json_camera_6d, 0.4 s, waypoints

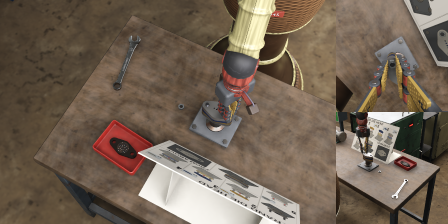R 174 -1 1345, 2 42 91, -85 48 -20, 16. Camera 1356, -2 -42 -91
{"arm": {"position": [0.174, -0.001, 1.345], "rotation": [0.523, 0.769, -0.367, -0.852, 0.484, -0.200], "gripper": 0.016}}

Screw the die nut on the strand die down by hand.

{"arm": {"position": [0.172, -0.002, 1.346], "rotation": [0.517, 0.773, -0.367, -0.856, 0.478, -0.197], "gripper": 0.031}}
